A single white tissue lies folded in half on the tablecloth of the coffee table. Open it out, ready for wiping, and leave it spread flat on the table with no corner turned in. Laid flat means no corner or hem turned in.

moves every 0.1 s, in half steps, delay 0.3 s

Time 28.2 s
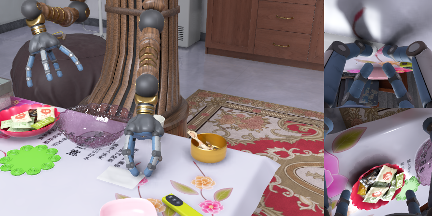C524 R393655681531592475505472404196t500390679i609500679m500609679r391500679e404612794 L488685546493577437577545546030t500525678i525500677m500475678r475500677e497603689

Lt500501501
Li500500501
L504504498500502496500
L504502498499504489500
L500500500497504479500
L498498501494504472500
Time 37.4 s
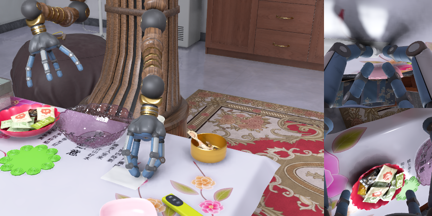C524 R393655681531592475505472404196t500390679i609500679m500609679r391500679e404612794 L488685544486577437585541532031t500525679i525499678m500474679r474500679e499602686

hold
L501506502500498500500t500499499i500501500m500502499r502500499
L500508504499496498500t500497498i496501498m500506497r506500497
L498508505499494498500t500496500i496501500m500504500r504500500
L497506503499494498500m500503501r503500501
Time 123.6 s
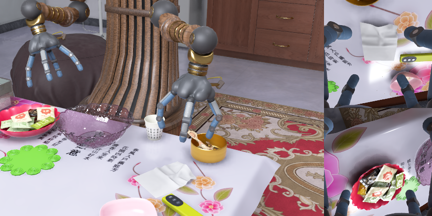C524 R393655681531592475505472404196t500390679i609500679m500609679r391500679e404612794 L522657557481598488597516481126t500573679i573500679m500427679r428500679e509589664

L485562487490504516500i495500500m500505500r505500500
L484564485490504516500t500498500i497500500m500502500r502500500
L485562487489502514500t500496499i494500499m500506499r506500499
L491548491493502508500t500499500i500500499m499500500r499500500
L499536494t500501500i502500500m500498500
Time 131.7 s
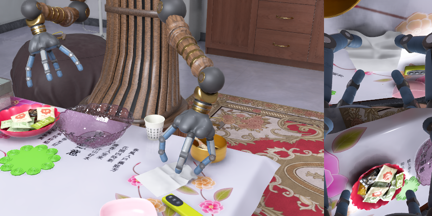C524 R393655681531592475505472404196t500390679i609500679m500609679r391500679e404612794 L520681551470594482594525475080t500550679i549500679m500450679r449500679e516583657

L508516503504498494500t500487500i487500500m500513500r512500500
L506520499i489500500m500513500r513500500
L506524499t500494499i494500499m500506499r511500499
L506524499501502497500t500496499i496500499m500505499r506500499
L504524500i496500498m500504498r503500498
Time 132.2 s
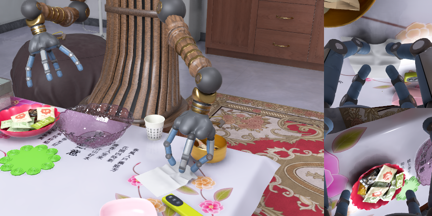C524 R393655681531592475505472404196t500390679i609500679m500609679r391500679e404612794 L522683553476596485595520478040t500529680i530500680m500469680r467500679e516583657

L503520497500500500500t500497499i494500498m500506498r503500498
Lt500500499i497500499m500503499r501500499
L496514500t500505502i503500501m500497501r497500501
L493512499t500508503i508500502m500493502r495500502
Lt500508503i509500502m500493501
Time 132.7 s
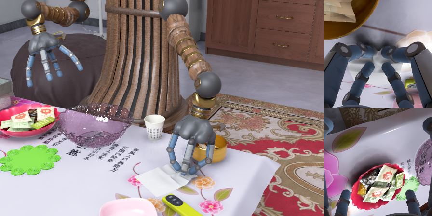C524 R393655681531591475505472404196t500390679i609500679m500609679r391500679e404612794 L523687553478596485596519478023t500521677i521500677m500478677r476500677e518581655

Lt500509503i509500502r497500501
Lt500509503i508500502
L499514498t500509504i508500503
Lt500510504i508500503
Lt500510504i508500503
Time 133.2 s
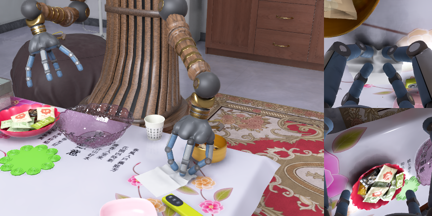C524 R393655681531592475504472404196t500390679i609500679m500609679r391500679e404612794 L522687553478596485596519478033t500524676i525500677m500472679r472500679e517581655

L500514500t500514505i511500504m500498500r497500500
L500514500t500514505i511500504
L499516498t500515505i512500504m500497501r497500500
L497516499t500517504i514500503m500496500r497500500
L497516499
Lt500518504i515499503m500495500r496500500
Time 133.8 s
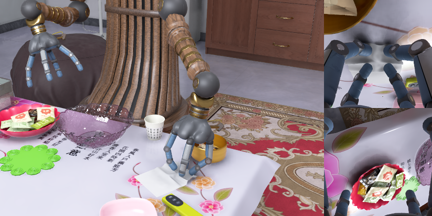C524 R393655681531591475505472404196t500390679i609500679m500609679r391500679e404612794 L522686552478596485596519478040t500529678i530500678m500470679r469500679e517581655

L500518500501498502500t500517504i514499503r496500500
L500518500
hold
Lt500507502i505500501m500502499r502500499
Lt500498500i495500499m500507498r507500498
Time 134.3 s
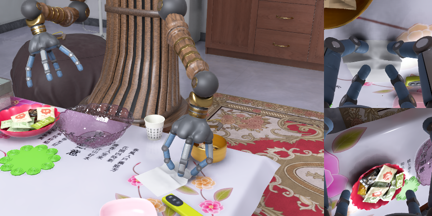C524 R393655681531591475505472404196t500390679i609500679m500609679r391500679e404612794 L521686552478596485596518478055t500538679i539500679m500464679r464500679e516581654

Lt500496499i494500498m500507498r507500498
Li494501498
Lt500498500i496501499
hold
Lr501500500
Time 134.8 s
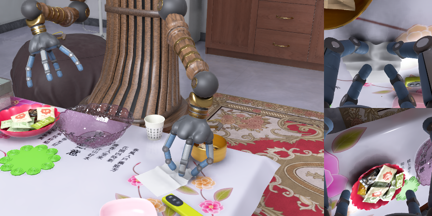C524 R393655681531592475505472404196t500390679i609500679m500609679r391500679e404612794 L522686552479597485596518478045t500534677i534499677m500470677r470500677e516581654

L498514501
Lt500502502i501500501m500499501r499500501
L500510500t500503502i503500501m500498501r498500501
L502502499r498500501
L501488497i502500501
L503466497t500505501i504500501m500496500r495500500
L504452498501498502500t500504501i504500501m500494501r493500501
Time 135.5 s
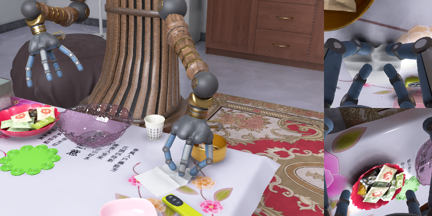C524 R393655681531592475504472404196t500390679i609500679m500609679r391500679e404612794 L521686552478596485596518478044t500533677i533500677m500469678r470500678e516581655

L504452505t500509501i510500501m500487501r487500501
L508454507502498499500t500504501i504500501m500493501r494500501
L511458510t500507500i507500500m500491500r492500500
L510458508502498499500t500502500i503500500m500497500r497500500
L513458509504500498500t500507500i508500500m500492500r492500500
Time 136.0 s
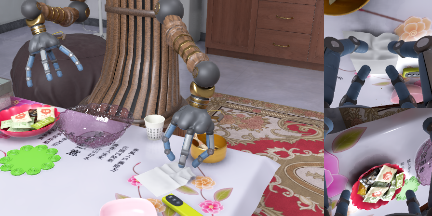C524 R393655681531592475505472404196t500390679i609500679m500609679r391500679e404612794 L522675553478596485596519479062t500542679i541500679m500460679r460500679e513586660

L512462508504500498500t500511500i511500500m500489500r488500500
L506480504t500515500i515500500m500484500r484500500
L502498499500500500500t500517500i517500500m500483500r482500500
Li513500500m500487500
hold
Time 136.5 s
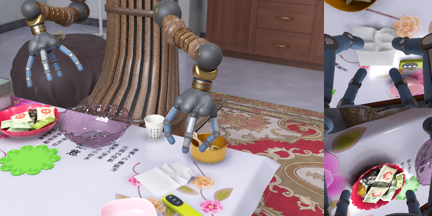C524 R393655681531592475505472404196t500390679i609500679m500609679r391500679e404612794 L525663555480597486597517481086t500553679i552500679m500448679r448500679e512588663

hold
hold
hold
hold
hold
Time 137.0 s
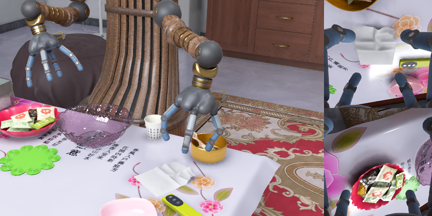C524 R393655681531592475505472404196t500390679i609500679m500609679r391500679e404612794 L524663555480597486597517481115t500567679i567500679m500433679r433500679e512588663

hold
hold
hold
hold
hold
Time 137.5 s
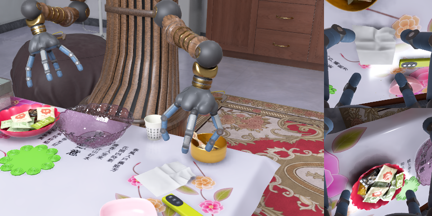C524 R393655681531592475505472404196t500390679i609500679m500609679r391500679e404612794 L524663555480597486597517481115t500567679i567500679m500433679r433500679e512588663

hold
hold
hold
hold
hold
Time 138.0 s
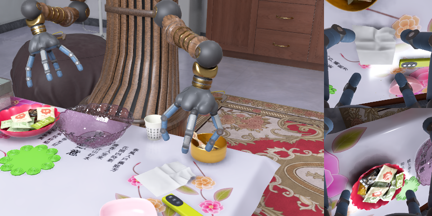C524 R393655681531592475505472404196t500390679i609500679m500609679r391500679e404612794 L524663555480597486597517481115t500567679i567500679m500433679r433500679e512588663

done
